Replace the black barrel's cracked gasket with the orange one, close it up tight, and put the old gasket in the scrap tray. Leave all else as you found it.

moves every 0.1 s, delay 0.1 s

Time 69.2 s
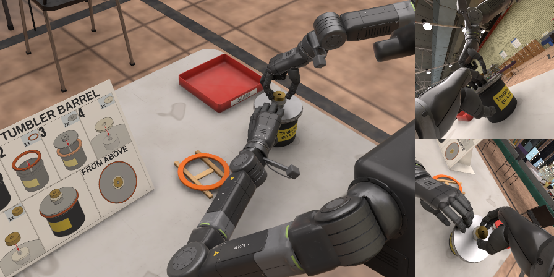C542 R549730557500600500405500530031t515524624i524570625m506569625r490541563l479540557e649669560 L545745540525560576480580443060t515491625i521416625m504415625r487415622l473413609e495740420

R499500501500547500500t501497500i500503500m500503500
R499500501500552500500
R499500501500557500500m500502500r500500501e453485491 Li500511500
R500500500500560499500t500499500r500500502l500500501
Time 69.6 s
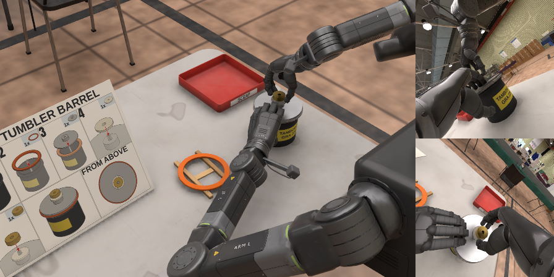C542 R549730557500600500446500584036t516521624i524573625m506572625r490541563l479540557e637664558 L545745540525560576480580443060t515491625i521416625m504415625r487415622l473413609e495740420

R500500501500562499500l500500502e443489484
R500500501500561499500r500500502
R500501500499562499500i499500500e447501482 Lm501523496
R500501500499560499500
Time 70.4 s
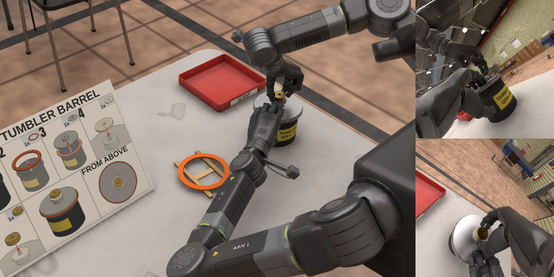C542 R548730557500600500588500547030t515523624i524569626m506568625r490541566l479540559e601663545 L545745540525560576480580443060t515491625i521416625m504415626r487415622l473413609e495740420

R501501502500471500500t499500500i500499500m500499500e512491504
R501499501500445500500t501505499i500497499m500498499r500500499
R502499501500439500500t501511498i499495499m500495498r500500497l500500498e534482511
R501500501499439500500t501514497i499494499m500494498l501500497 Lm501524495
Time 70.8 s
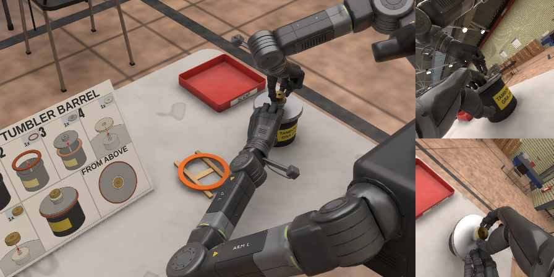C542 R549731557500600500550500587028t517524624i524567625m506567625r490541565l478540559e610659548 L545745540525560576480580443060t515491625i521416625m504415625r487415622l473413609e495740420

R501500501499440500500t499513497i499494498r500500497e547492516
R501500501500439500500t499514497i499492498m500493498r500500497l501501498
R501500501500439501500l500500498e555504517
R501499501499440501500t498514497r500500497l500500498
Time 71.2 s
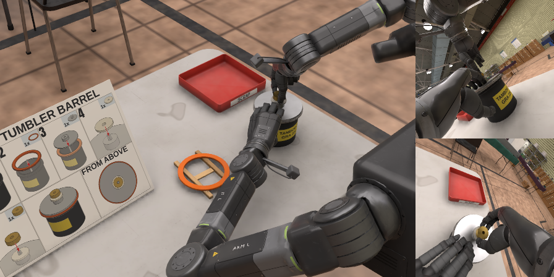C542 R548731557501600500470500596027t517525624i524567625m506567625r490541561l479540555e628658554 L545745540525560576480580443060t515491625i521416625m504415625r487415622l473413609e495740420

R501499501499440501500t498513497l500500498e554514513
R501500501500446501500t498512497i499493498r500501497l500501498
R501500501500453501500t498510497i499494498m500494498l500501498 Lm501525495
R501500502499457501500t498508498i500495499m500495498r500501498l500501498
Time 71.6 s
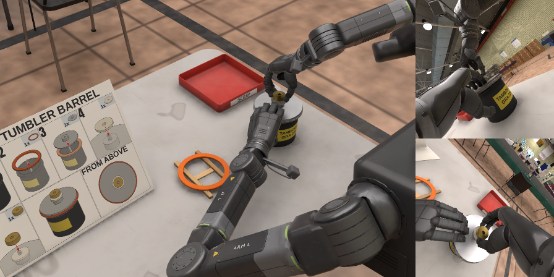C542 R549731557501600500413500550027t516526624i524568625m506568625r490541558l479541553e646664559 L545745540525560576480580443060t515491625i521416625m504415625r487415622l473413609e495740420

R501500502499458501500t499508498i499494499m500494498 Lm500525494
R500499502499460501500t499510498i499493499m500493498r499501499l500501499
R500499502499468501500t499507499i499495499m500495499e503528507
R500500502499494500500t500502500i500499500m500498500r500500501 Lm501525494
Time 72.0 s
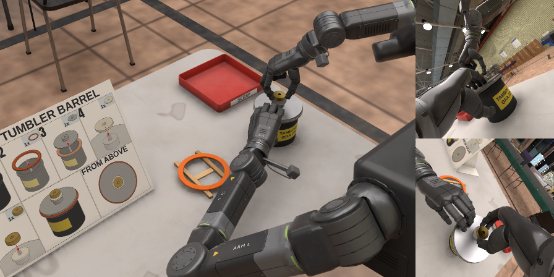C542 R548730557500600500400500499027t515525624i524567626m506568626r490542557l478542551e650672561 L545745540525560576480580443060t515491625i521416625m504415625r487415622l473413609e495740420

R501500502500521500500t500500499i500501500m500501500r501499501l500499501
R501500501500538500500t500499500i500502500m500502500e497485497
R500500500500543500500t500498500i500502500m500502500
R500501501499546500500t500497500i500502499m500503499 Li500510499
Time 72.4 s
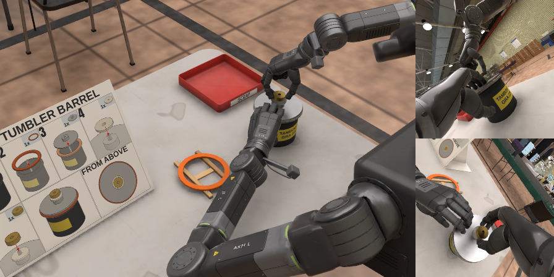C542 R549731557500600500407500538031t515524624i524571626m506570626r491541558l478541552e648669560 L545745540525560576480580443060t515491625i521416625m504415625r487415622l473413609e495740420

R499500501500550500500t500497500i500503499m500503499
R500500501500555500500i500502500
R499500500500559500500i500502500m500502500r500500501l501500501e449486490 Li500510500
R499500501500560500500t500499500r499499502l500500502
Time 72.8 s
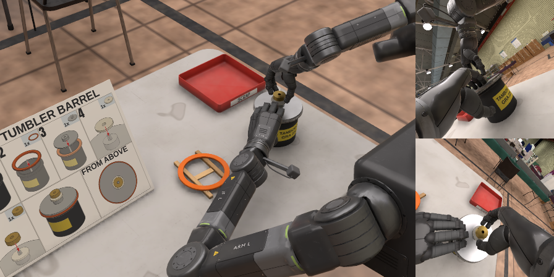C542 R549730558500600500456500590037t515521624i524573625m506573625r491541558l478541552e634664558 L545745540525560576480580443060t515491625i521416625m504415625r487415622l473413609e495740420

R499500500500561499500r499501504l501497503e443493484
R500500500499561499500r499500504l501497503 Li500510500
R500501500499561499500r500500503l501498503e450501481
R500501500499561499500r500500502e453496477 Le499495502
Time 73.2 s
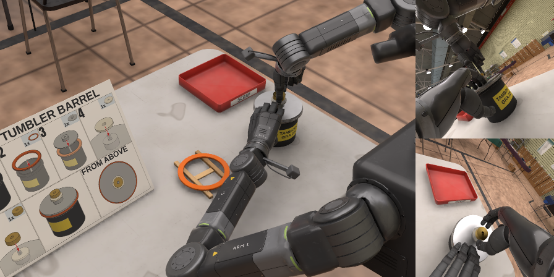C542 R549730558499600500537500593038t515521624i524574625m506574625r490541562l479538556e614663552 L545745540525560576480580443060t515491625i521416625m504415625r487415622l473413609e495740420

R500500499499561499500t500504500i499496500m500496500r500499504l500501503e457498477 Lm501526494
R500501500500560499500l500501503
R500500500t500504500i500496500m500495500e480502488
R501501501500491500500t500499500m500499500e500488495
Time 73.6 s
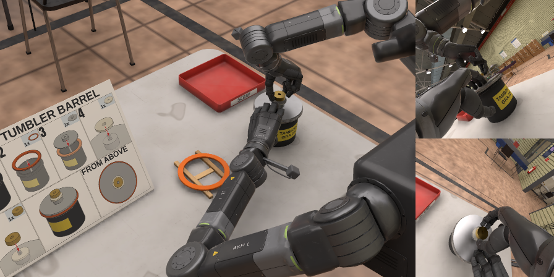C542 R548731557501600500590499543031t515524624i523570625m506570625r490540566l479539559e600664545 L545745540525560576480580443060t515491625i521416625m504415625r487415622l473413609e495740420

R501499502499455501500t501503500i500499500m500499500r500500499l500500499
R502500501499441500500t501508498i499497499m500497499r500500497l500500498
R501500501500440500500t501515497i499494499m500494498l501500497
R501500501500440500500r500500497
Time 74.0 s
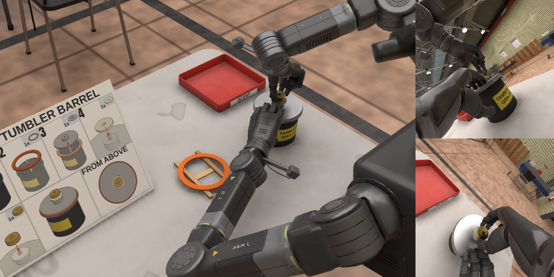C542 R548731557500600500541500591028t517525624i523568625m506568625r490540564l479539558e611658548 L545745540525560576480580443060t515491625i521416625m504415625r487415622l473413609e495740420

R501499502500439500500i500494499m500495498r500500497l501501497e550496518
R501499502500439501500t499513497r500500497
R501499502500439501500r500500497l500500498e555507516
R501500502499440501500r500500497l500500498
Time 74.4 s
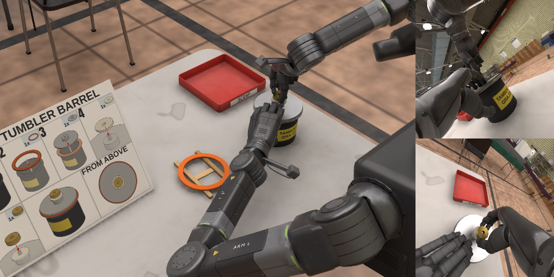C542 R549730557501600500460500592027t517526624i524568625m506568624r490540561l479540555e631658555 L545745540525560576480580443060t515491625i521416625m504415625r487415622l473413609e495739420

R500500502500443500500m500494499l500500498e548515511 Li500509501
R500499502500449501500
R500499501500454501500r500501498l500501498 Lm501527494
R500500502499458501500
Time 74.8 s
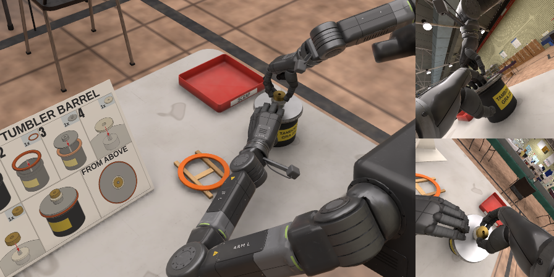C542 R549730557501600501410501543026t516527624i524568625m506568625r490540558l479540552e647664559 L545745540525560576480580443060t515491625i521415626m504415625r487415622l473413609e495740420

R500500502499460501500 Li500510500
R500500502499461501500t500511497r500501499l500501499e506531508 L500520502
R500499502499470501500 Li500510499
hold
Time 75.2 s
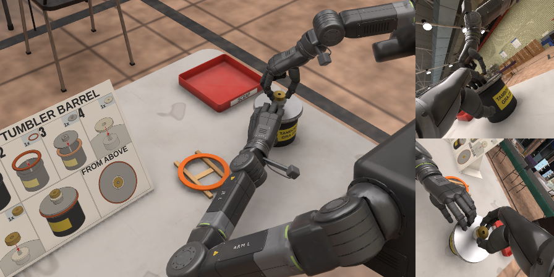C542 R549730558500600500400500493027t516526624i524568625m506568625r490541556l478541551e650674561 L545745540525560576480580443060t515491625i521416626m504415625r487415622l473413609e495739420

R500500501500496500500t499509498i499495499m500495498r499502499e499508502
Re499504501
hold
Rt500511497i499494498
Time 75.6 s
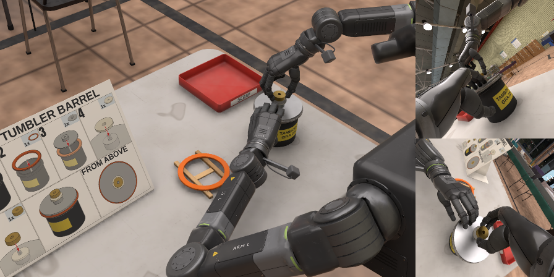C542 R549730558500600500401500489027t516526624i524568625m506568625r490543556l478542551e650676562 L545745540525560576480580444060t515491625i521416625m504415625r487415622l473413609e495740420

R500500501499504500500t500507499i499496499m500497499
R500500501500517500500t500502500i500499500m500499500
R500500501500531500500t500499500i500501500m500501500
R500500501500539500500t500499500i500501500m500501500
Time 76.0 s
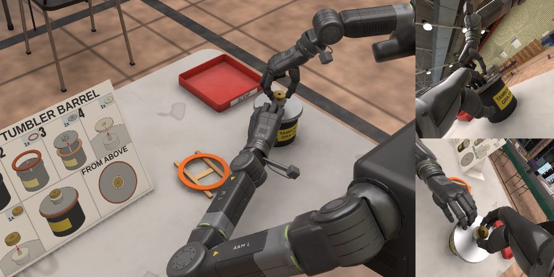C542 R549730558500600500401500510029t516525625i524569625m506569625r490543556l478542551e650673561 L545745540525560576480580444060t515491625i521416625m504415625r487415622l473413609e495740420

R500500501500543500500t500498500i500502500m500502500
R500500500500545500500t501497500i500502500m500503500
R500500500500549500500t501497500i500503500m500503500
R499501501499555500500r500499501l500500501
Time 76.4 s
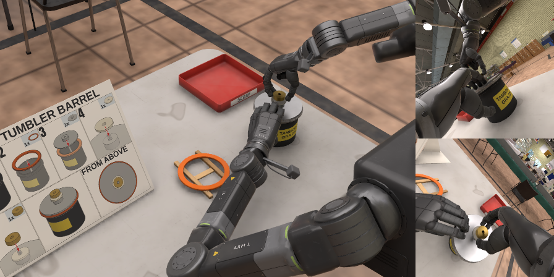C542 R549730558500600500425500566035t516522624i524572625m506572625r490543556l478542551e644667560 L545745540525560576480580444060t515491625i521416625m504415625r487415622l473413609e495740420

R499501501499559499500t499498500r500498504l500499504e449485490
R499501501500561499500m500501500r500499503l500499503
R500500500500560499500r500499506l501498505 Li500509500
R500501499500561499500r500499505l500500503e446501483 Lm501527494
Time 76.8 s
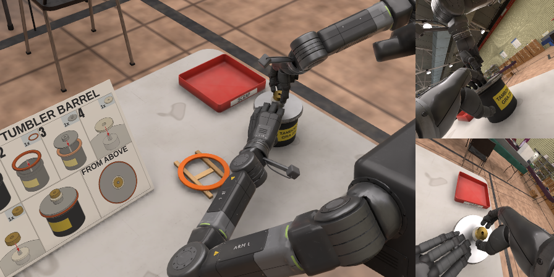C542 R549730558499600500497500600038t516521624i524573625m506573625r490541560l478540554e623663555 L545745540525560576480580444060t515491625i521416625m504415625r487415622l473413609e496740420

R500501500499560499500r500500504l500501503e450501480
R500501500499561498500r500500502l500500502e453496477
R501500500499561499500t499505500i500495500m500495500r500500503l501499503e460499479
R501500500500561499500 Li500509500
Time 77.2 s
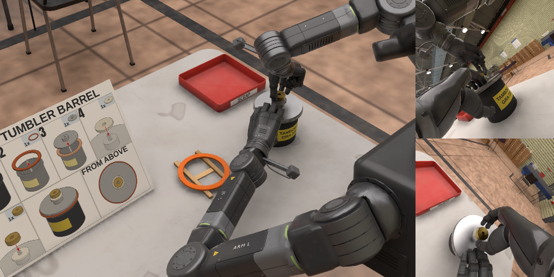C542 R549730558500600500572500570036t515521624i524572625m506572625r490540565l478540558e606662547 L545745540525560576480580443060t515491625i521416625m504415625r487415622l473413609e496739420

R501502500500536499500t500505500i500495500m500495500e479502488
R500500502499491500500t501503500i499500500m500500499
R501499502499455501500t501507498i499499499m500499499r500500498l501500499e520478503
R502500501499442500500t501512497i499496499m500496498r500500497l501500497
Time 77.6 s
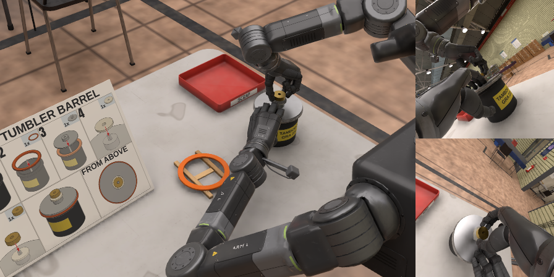C542 R548730558500600500574500567030t516524625i523569625m506569625r490540566l479539559e604660546 L545745540525560576480580444060t515491625i521415625m505415625r487415622l473413609e495740420

R502500501500440500500t500514497i500495499
R501500501500438500500t500514497i500494499m500495499r500500497l501500497
R501500501500439500500r500500497
R501500502500439500500i499494499m500495499l500500498 Lm500528493
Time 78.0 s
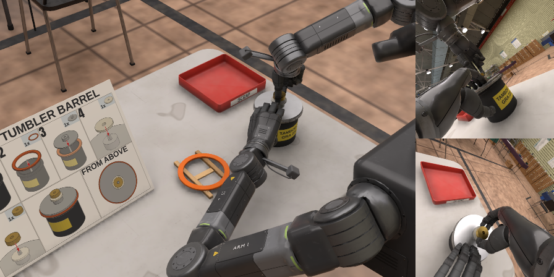C542 R549730557501600500501500600027t517526624i524568625m506567625r490540562l479540556e621656552 L545745540525560576480580444060t515491625i521415625m504415625r487415622l473413609e495740420

R501500502500440501500t499513497r500500497l500500498e555509517 Li499510499
R501500502499439501500l500500498
R501500502499442501500t498513496r500501497l500501498e550515511 Lm501528493
R501500502500448501500
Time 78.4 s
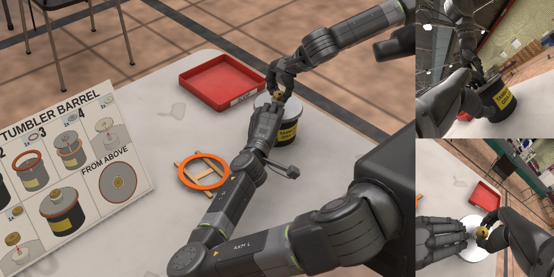C542 R549730557501600499428501569026t517526624i524568625m506567625r490540559l479540553e641661558 L546745541525560576480580444060t515491625i520416625m503415625r487415622l473413609e495740420

R501500502500454501500t498511497r500501498l500501498
R500500502500458501500 Li500509500
R500500502500459501500
R500500502499460501500t498511497r500501499l500501499e506531508
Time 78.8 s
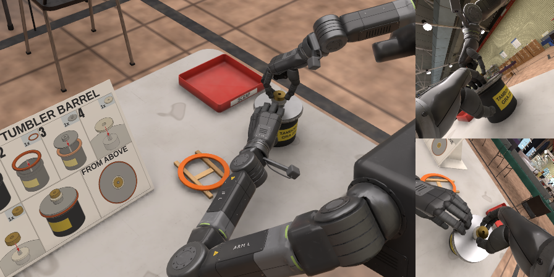C542 R549730557501600501401501516026t517526624i524568625m506568625r490541557l478541552e649668560 L546745541525560576480580444060t515491625i521416625m504415625r487415622l473413609e495740420

R500500502499479501500t499505499i500497499m500497499e504524506
R500500502499509500500t501500500i500501500m500501500r500500501l500500501
R500500501500531500500t500499500r500499501l500499501 Li501509501
R500500501500541500500t500498500i500502500m500502500e493486497
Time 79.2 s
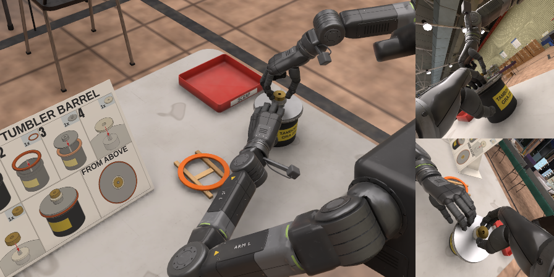C542 R549730558500600500401500516030t517525624i524570626m506569625r490541558l478541552e650671561 L546745541525560576480580444060t515491625i521416625m504415625r487415622l473413609e495740420

R500500501500545500500t500498500i500502500m500502500 Li501509500m501527494
R500500501500547500500t500497500i500503500m500503500
R499499500500552500500
R499500500500557500500r500500502l501500502e453486492 Lm501527494
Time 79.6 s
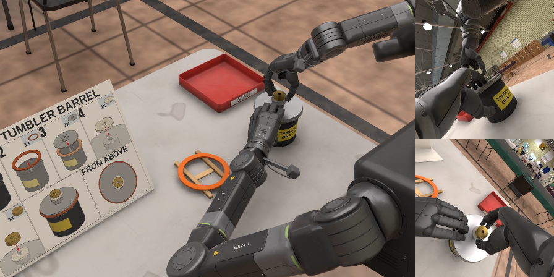C542 R549730558500600500431500572035t517522624i524573626m506572625r490541558l478541552e642666560 L546745541525560576480580444060t515491625i521416626m504415625r487415622l473413609e495740420

R499500500500560500500t499498500r500499504l501498503 Li500509500
R499501501500560499500m500501500l501499505e444489485
R499501500499561499500r500498503
R500500500499561499500t499499500r500500502l500500503e447499481
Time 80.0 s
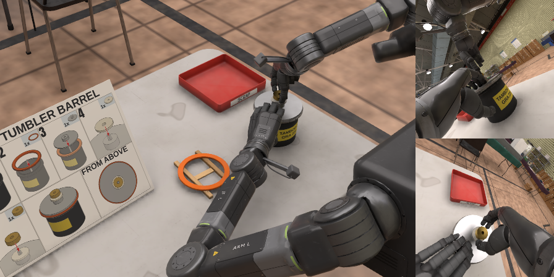C542 R549730558499600500507500600038t516521624i524573626m506573625r490539562l479539557e621662554 L545745540525560576480580443060t515491625i521416626m504415625r487415622l473413609e495740420

R501501499499561499500t499500500r500500502e452500479
R501501500499561499500t499502500i500497500m501498500r500501504l500500502e456497477 Le498497503
R500501500499561499500t499505500i500494500m501495500
R500500500500553499500e470506484
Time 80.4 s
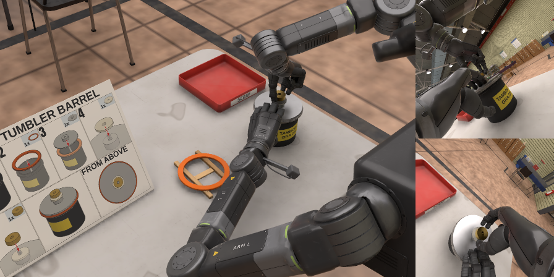C542 R549730557500600500579500562034t515522624i524571626m507571625r490540566l479539559e604663547 L545745540525560576480580444060t515491625i521415626m504415625r487415622l473413609e495740420

R500500501500514499500t501500500i500499500m500498500e488495490
R500500502500471500500t501503499i500499499r500500499 Li499509499
R501500501499445500500t501508498i499497499m499498499r500500497l500500498e529478507
R502500501499440500500t501515497i499493498m499494498l501500497
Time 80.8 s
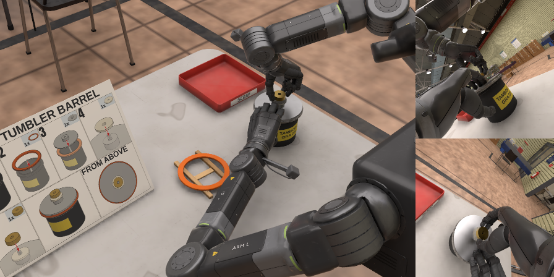C542 R548730558500600500567500574030t516524624i524568625m506569625r490540565l479539559e606659546 L545745540525560576480580444060t515491625i521416625m504415625r487415622l473413609e495740420

R501500501500440500500i499493499r500500497
R501500501500440500500r500500497l501501498 Lm501528493
R501500501500440501500i499493499l500500498 Li500510500
R501500502499439501500t499512497r500500497l500500498
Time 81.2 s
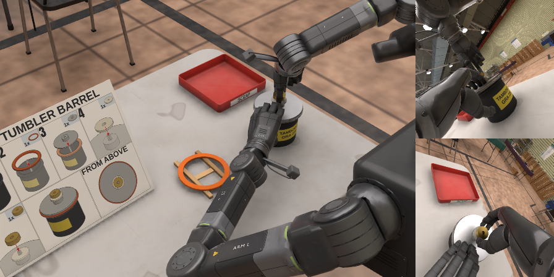C542 R549730557500600500491500600027t517526624i524568625m506567624r491540562l479540556e623656552 L545745540525560576480580444060t515491625i521416625m504415625r487415622l473413609e495740420

R501500502499439500500i499492498r500500497l500500498e557512517
R501500502500439500500l500501498
R501500501500446501500t498512497r499501497l500501498
R501500502500452501500e534516507
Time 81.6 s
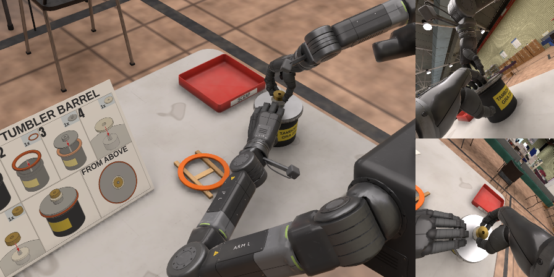C542 R549730557501600500422501563027t517526624i524568625m506567625r490540558l479541553e643662558 L545745541525560576480580444060t515491625i521416625m504415625r487415622l473413609e495740420

R500500502499456501500
R500500502500459501500m501495499r500501499l500501498
R500500502499460501500e510526507
R500500502499464501500e503535509
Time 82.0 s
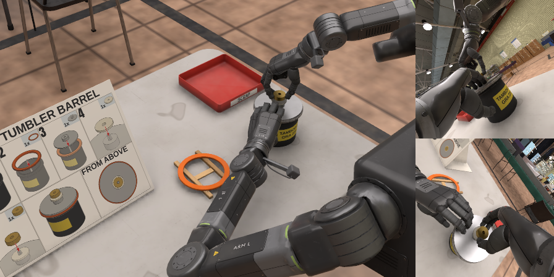C542 R549730557501600500400501509027t516526624i524568625m506568625r490541557l478542551e649669560 L545745541525560576480580443060t515491625i521416625m504415625r487415622l473413609e495740420

R500500502499477501500r500502499
hold
hold
L500519501
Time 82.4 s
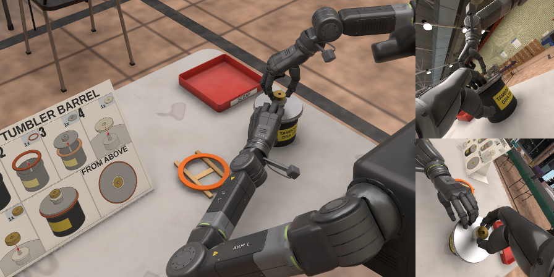C542 R549730558500600500401500489027t516526624i524568625m507568625r490543556l478542550e650676562 L545745541525560576480580443060t515491625i521416625m504415625r487415622l473413609e495740420

hold
R500500502
R500501503 Li499509500
hold
R500501503
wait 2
R500500501
hold
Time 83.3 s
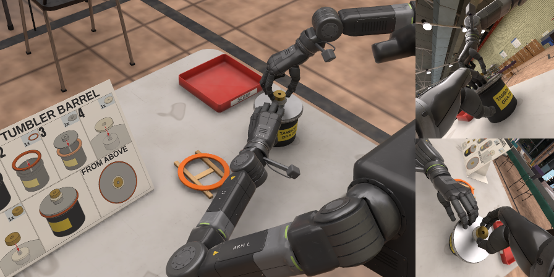C542 R549730558500600500401500489027t516526624i524568625m507568625r490543556l478542550e650676562 L545745541525560576480580443060t515491625i521416625m504415625r487415622l473413609e495740421

Lm500528494
Li500509500
R500500501
hold
Rt500511498m499495498
hold
R500500501500502500500t500509498i499494498m500496498
R500501502500514500500t500503499i500498499m500499499 Li501509500
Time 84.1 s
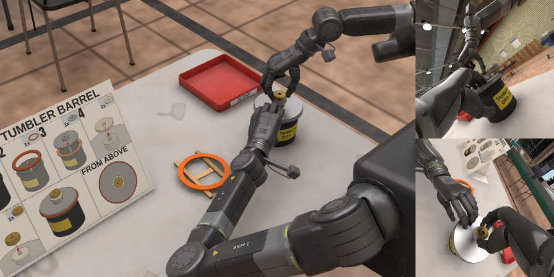C542 R549730558500600500400500490027t516526624i524568625m506568625r490543556l478542550e650676562 L546745540525560576479580443060t515491625i520416625m503415625r487415622l473413609e495740421

R500501503500529499500t500500499i500501500m501501500
R500501503500539499500t500499500 Lm502528493
R499501502500543500500t500498500i499501500m500502500
R499501501500546500500t500498500i500502500m500503500
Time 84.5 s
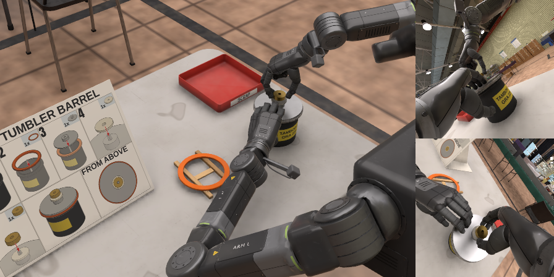C542 R549730558501600500407501536031t515524624i524570625m507569625r490543556l478542550e649669560 L545745541525560576479580443060t515491625i521416625m504415625r487415622l473413609e495740421

R499501500500549500500t500497500i500503500m500504500
R499500500500554500500
R499500500500559500500e450485490
R499500500500561499500
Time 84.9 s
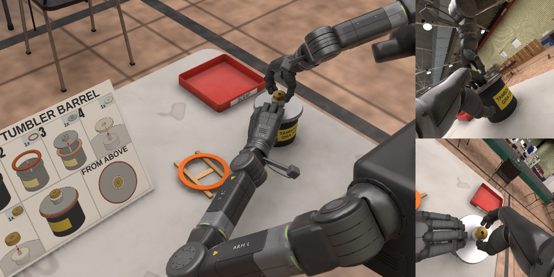C542 R549730558499600499455500589037t515521624i524573625m507573625r490543556l478542550e635664558 L545745541525560576480580443060t515491625i521416625m504415625r487415622l473413609e495740421

R500501500500560499500t501500500
R500501499500560499500t501501500e445499483
R500501499500561499500
R500501499499561499500t501502500e452497477 Le498496502
